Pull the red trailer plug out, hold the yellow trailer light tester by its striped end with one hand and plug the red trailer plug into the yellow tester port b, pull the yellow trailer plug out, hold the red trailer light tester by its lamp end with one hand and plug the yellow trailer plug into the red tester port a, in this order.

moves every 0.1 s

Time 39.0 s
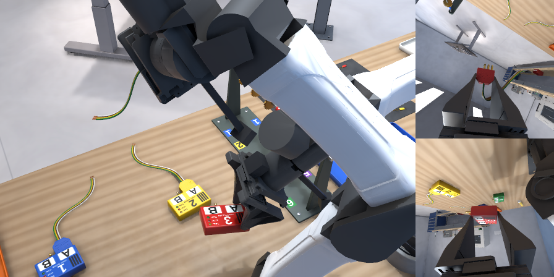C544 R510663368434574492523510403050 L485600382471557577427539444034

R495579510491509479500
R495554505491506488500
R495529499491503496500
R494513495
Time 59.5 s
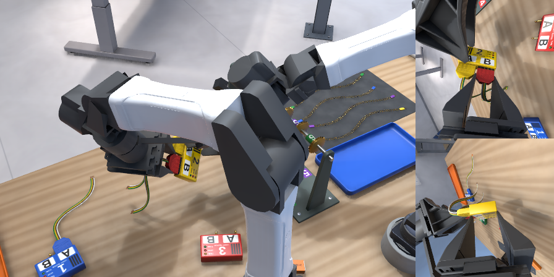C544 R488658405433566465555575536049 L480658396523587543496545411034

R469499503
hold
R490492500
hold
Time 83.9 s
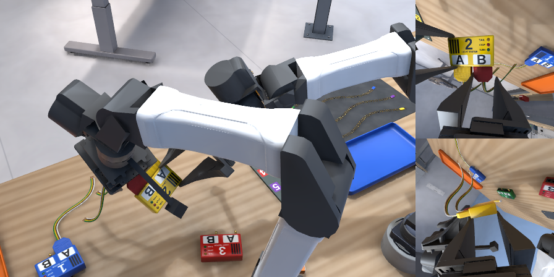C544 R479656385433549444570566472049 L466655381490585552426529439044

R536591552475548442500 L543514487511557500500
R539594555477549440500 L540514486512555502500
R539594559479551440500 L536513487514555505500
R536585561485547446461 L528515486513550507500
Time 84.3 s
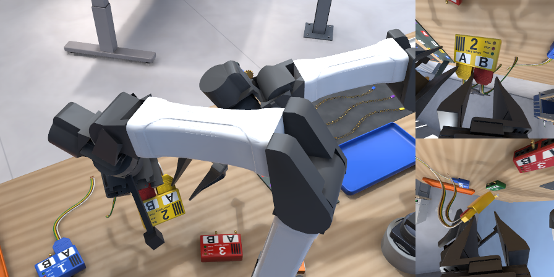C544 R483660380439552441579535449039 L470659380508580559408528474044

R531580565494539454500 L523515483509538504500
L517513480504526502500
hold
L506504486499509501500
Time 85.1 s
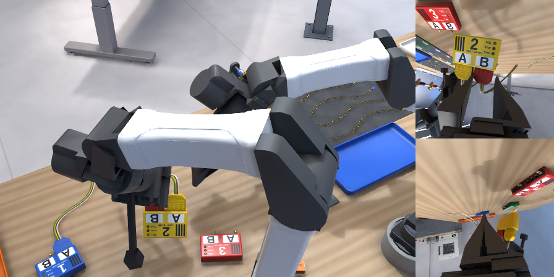C544 R490676396444570455562500422000 L475662377526575561403522514044

R500500500500500500500 L500500500500500500500
hold
hold
L500500500500500500460
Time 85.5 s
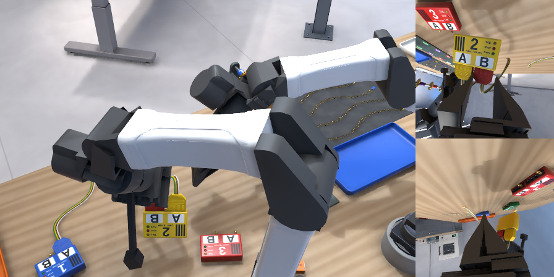C544 R490676396444569455562499422000 L475662377526575561403521515044

L500500500500500500460
L500500500500500500490
L500500500500499500490
L500500500500499500490
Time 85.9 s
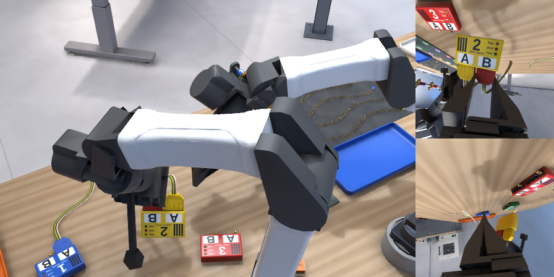C544 R490676396444569455562499422000 L475662377526575561403521515035

hold
hold
hold
hold
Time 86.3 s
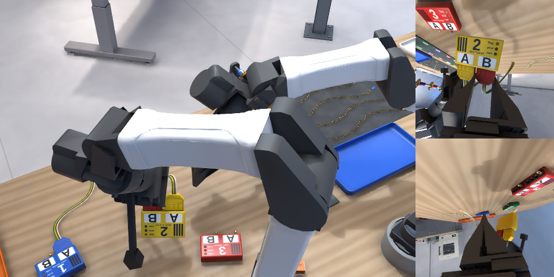C544 R490676396444569455562499422000 L475662377526575561403521515035

hold
hold
hold
hold
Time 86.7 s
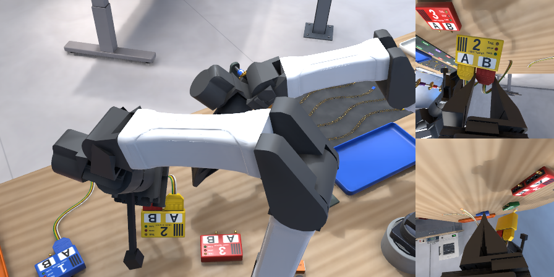C544 R490676396444569455562499422000 L475662377526575561403521515035

hold
hold
hold
hold
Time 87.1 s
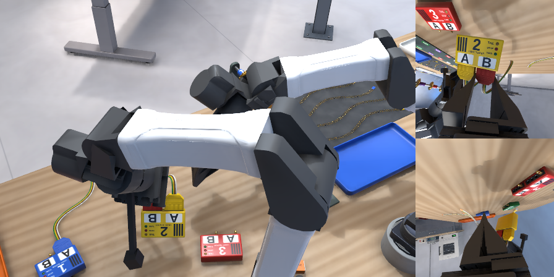C544 R490676396444569455562499422000 L475662377526575561403521515035

hold
hold
L500500500500500500500
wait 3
R500500500
hold
hold
R499487498499509500500 L500499501
R499477497497519500500
R501475499494531497500 L500499501501500500500
R505477500492540493500
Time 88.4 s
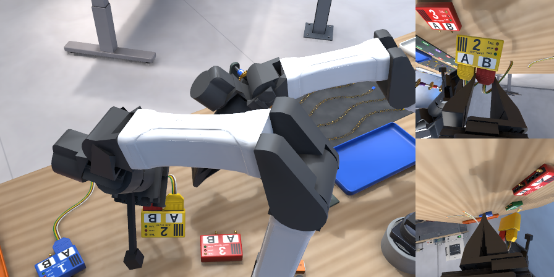C544 R490675396441570460554497416000 L475662377526575561403521515035

R507477502489547492500
R507476505487551493500
R508475508485554494500
R511478510484556494500
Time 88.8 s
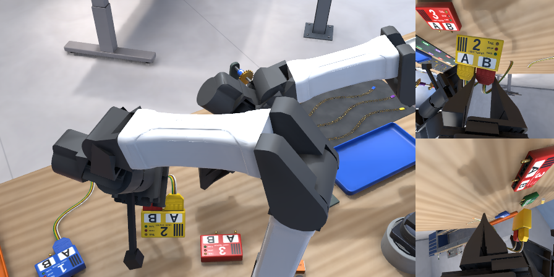C544 R494675396438575477517484403000 L475662377526575561403521515035

R516482511485557493500
R523485512487557493500
R530486511488555493500
R535487511490552493500
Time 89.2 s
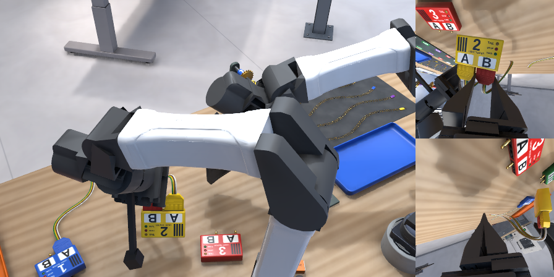C544 R499675400439579498469473409000 L475662377526575561403521515035

R534488510491545495500
R527487509493538497500 L500499502500499500500
R519487508495528499500 L496501508495496498500
L492504515489492496500
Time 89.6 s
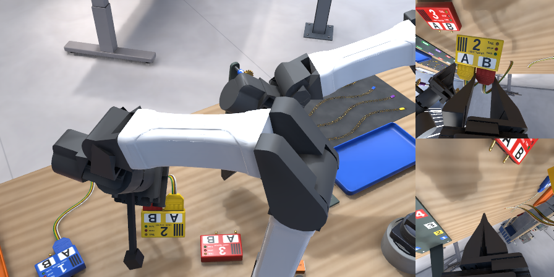C544 R506675402446583512437470428000 L476662377526575561404522514035

R509488503 L492509523481487492500
L491514530475481489500
L494519533470475487500
L500524534467471486500
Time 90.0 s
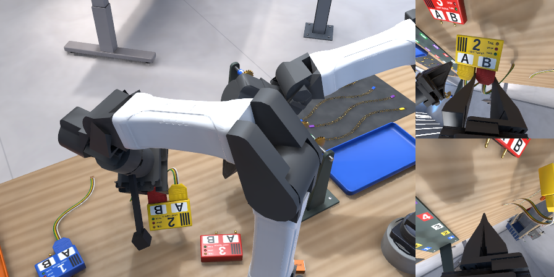C544 R507675403447583515432468434000 L476665384531582549406534502035

L506529535465468487500
L511533536463466488500
L517535533460464489500
L522535530458464491500
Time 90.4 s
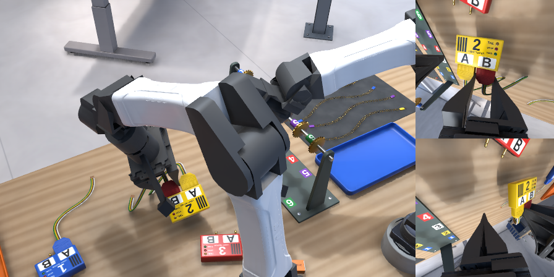C544 R507675403447583515431468434000 L481674393535590527415543469035

L522533526460465494500
L519532522464468497500
L513534516474475500500
L506536509483482502500
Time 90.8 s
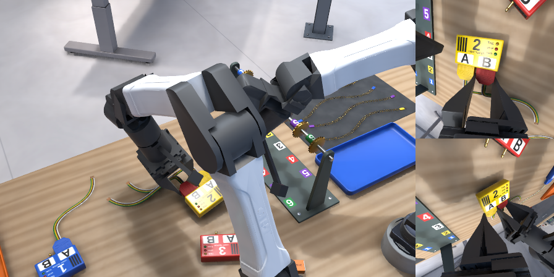C544 R507675403447583515431468434000 L488683400538592505430532436035

L501534505
L498530504
L499527501
L497528502
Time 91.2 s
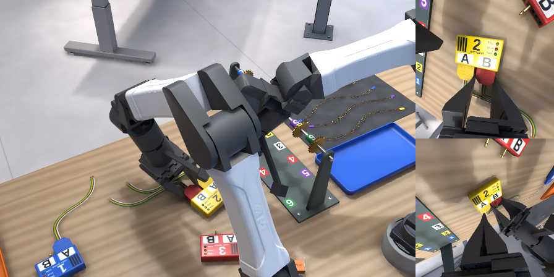C544 R507675403447583515431468434000 L490687401537593502436527428035

L496528503499499503500
hold
hold
hold
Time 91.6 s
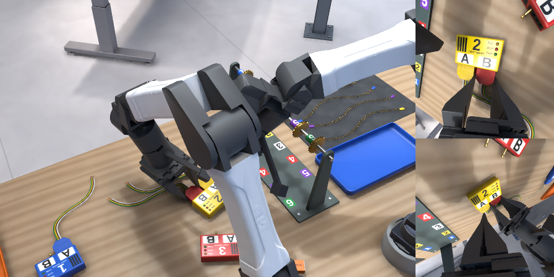C544 R507675403447583515431468434000 L490688400538593501438526426035

hold
R495501497501501502500 L498519503500500501500
R485514495500501503500 L500513501500500500500
R480522494 L501511501
R479530494
R486540496501501500500
R496543499502501497500
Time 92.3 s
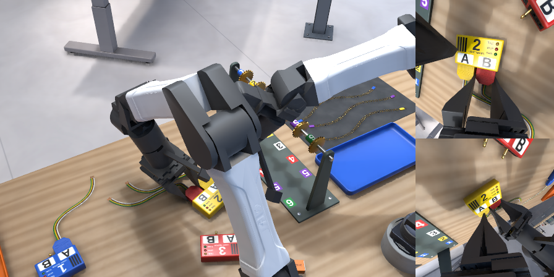C544 R504681402447583515432468434000 L490688400538593501438526426035

R500537506502501497500
R503535513503500496500
R512541515504500492500
R520545514505499488500
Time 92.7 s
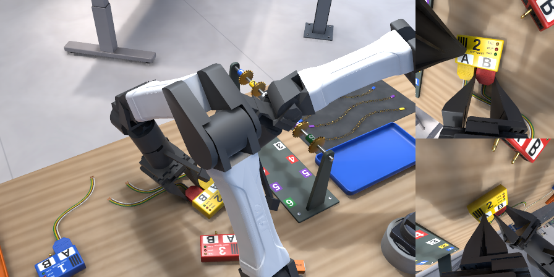C544 R504685403448584516431469434000 L490688400538593501438526426035

R521546513505499487500
R522546513
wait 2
R521545512504500487500 L501511501500501499500
R526548513504500485500 L501511500500501499510
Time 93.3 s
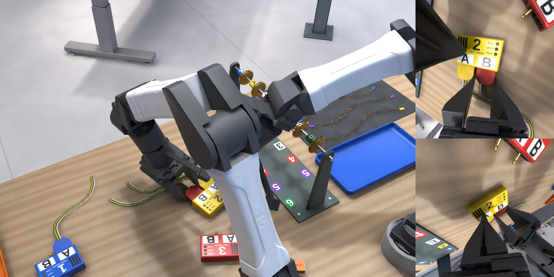C544 R504686403448584516432470433000 L490688400538593501438526426035

R550564514506498473500 L498511499500501499509
R575582516508497462500 L494510494
R596594518509497452500 L491506492499502501500
R613604520510496444500 L488501491498502501500
R615605520510496443500 L485499492
R615604520 L482497494498502502500
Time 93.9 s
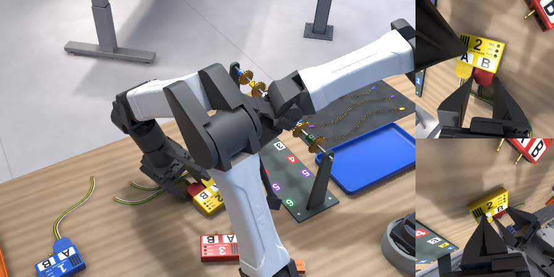C544 R506686403450585516432473432000 L490687401539592502439527426043

L480495496
R613602519509497444500 L477493498
L475491500
L473489501
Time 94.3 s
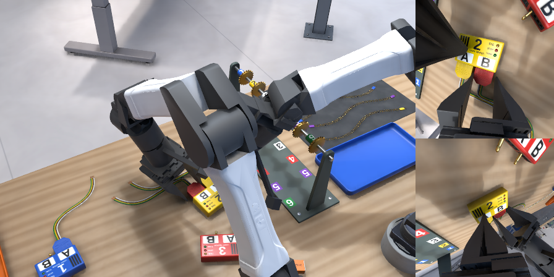C544 R506687403450585516432473432000 L490687401541591499438526426044

L472486502
L471484503
hold
hold
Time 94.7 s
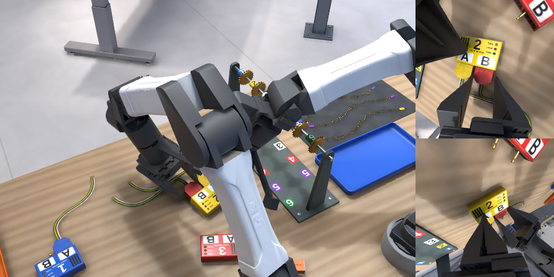C544 R505686403449584516432472433000 L488685401542591496438525425044

hold
hold
hold
R500500500500500500500 L500500500500500500500
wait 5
L499500500500500500500
hold
hold
hold
R505505502
R502502501501500499500
R500501500500500500500
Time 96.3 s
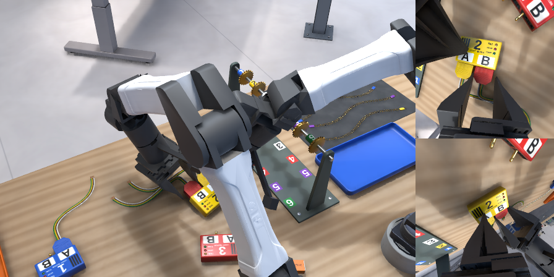C544 R503684402446583515432468434000 L488684400542590495438525425044

R500500500
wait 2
R498503495500500499500 L499499502503495499500
R498507491500500497500 L499499503506491499500
R505520493501500492500 L499500504508487498500
R517537496503500486500 L498501506511485497500
R544564494503498475500 L488500519516485502500
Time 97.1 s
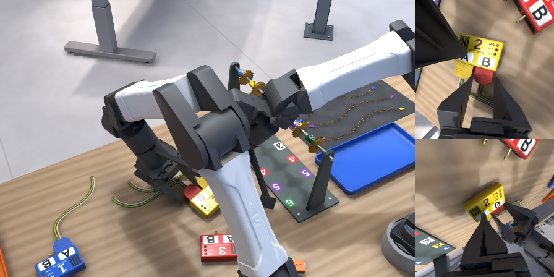C544 R502684401446583515433468434000 L489686399545589499444527421044

R571584492503496464500 L477500535522487508500
R600597490503493451500 L468500545522492515500
R629610489503492438500 L461502553521498521500
R657617489502490425500 L453504561521503527500
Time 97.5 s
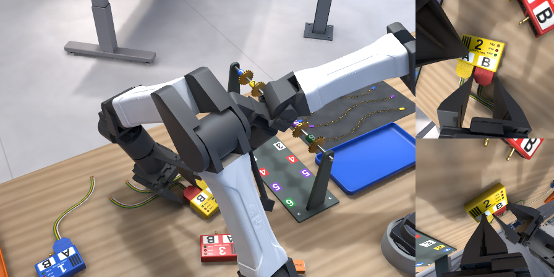C544 R503685401448584516432470434000 L488687399545589504448529419044

R683622489502489414500 L445505570520507533500
R698622487501489407500 L434506576517514542500
R706619486500488403500 L427506580515518548500
R705616486 L435504564509520545500
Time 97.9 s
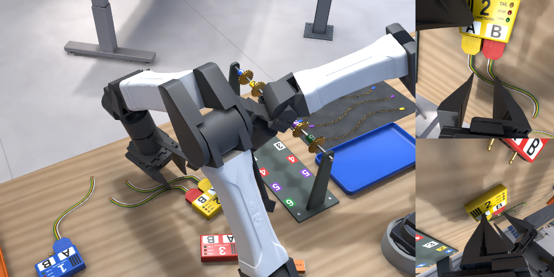C544 R506689401453587515430474433000 L478687414521597509434521428044

R700610488 L463508528497516530500
R690608488502489412500 L484510504501503506500
R676606490503489419500 L496505492510491486500
R648601493504491431500 L508500481511486476500
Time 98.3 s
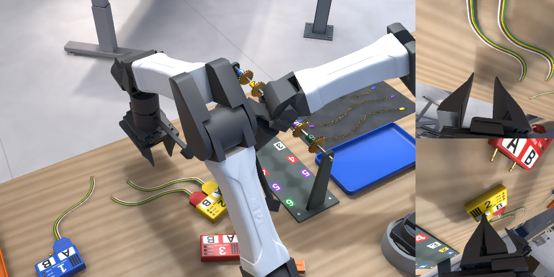C544 R508689399455589512431474433000 L471686421503599512425510434044

R500500500500500500500 L501499501499502502500
L503493510496506509500
hold
R505509501 L504490516498507510500
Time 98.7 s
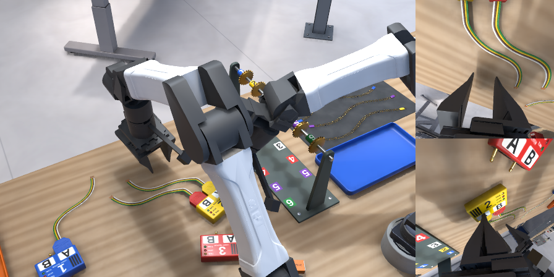C544 R505686399452587511431470434000 L472687421506599512425513435044

R509512501
L494499495498499503500
L497500496499499500500
L499501498500499498500
L500501498
